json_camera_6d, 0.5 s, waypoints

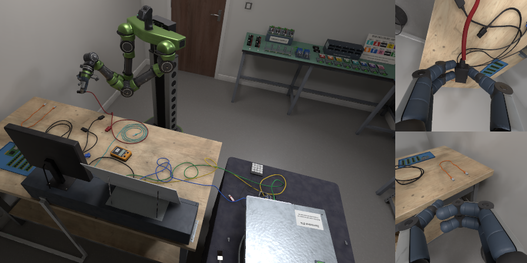R -996 -413 1892, -66 72 -20, -72 -53 45, 3, tips 0 -42 145, 12 -21 103, -12 -22 103. L -811 -289 1613, -40 82 41, 22 52 -83, 19, tips 0 19 144, 12 -17 146, -12 -17 146. Base. Camera 2107, 8 -70 -70
{"right": {"position": [-0.996, -0.413, 1.892], "rotation": [-0.219, -0.443, -0.869, -0.718, -0.530, 0.451], "gripper": 0.003, "thumb": [0.000, -0.042, 0.145], "index": [0.012, -0.021, 0.103], "middle": [-0.012, -0.022, 0.103]}, "left": {"position": [-0.811, -0.289, 1.613], "rotation": [0.891, 0.239, 0.387, 0.219, 0.519, -0.826], "gripper": 0.019, "thumb": [0.000, 0.019, 0.144], "index": [0.012, -0.017, 0.146], "middle": [-0.012, -0.017, 0.146]}, "base": [0.000, 0.000, 0.000]}

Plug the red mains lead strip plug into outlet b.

{"right": {"position": [-0.996, -0.413, 1.892], "rotation": [-0.219, -0.442, -0.870, -0.722, -0.527, 0.449], "gripper": 0.004, "thumb": [0.000, -0.042, 0.145], "index": [0.012, -0.022, 0.103], "middle": [-0.012, -0.022, 0.102]}, "left": {"position": [-0.685, -0.300, 1.536], "rotation": [0.679, 0.221, 0.700, 0.653, 0.255, -0.714], "gripper": 0.005, "thumb": [0.000, -0.011, 0.128], "index": [0.012, 0.010, 0.133], "middle": [-0.012, 0.008, 0.135]}, "base": [0.000, 0.000, 0.000]}
